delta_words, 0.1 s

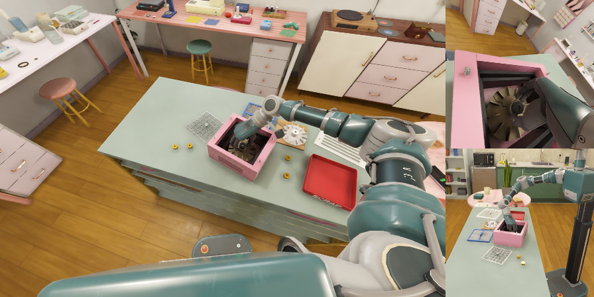R 87 600 388, 0 100 1, -97 0 -25, 35, tips 15 21 124, 24 71 125, 6 71 125, -10 41 63, -22 40 57. Base. Head -5 58. Camera 666, 0 85 53, 100 0 0

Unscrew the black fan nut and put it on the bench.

R up 1 cw 23 tipleft 1 close 1t500501500i500500500m500500500r500500501l501500502 B500500500 E501499
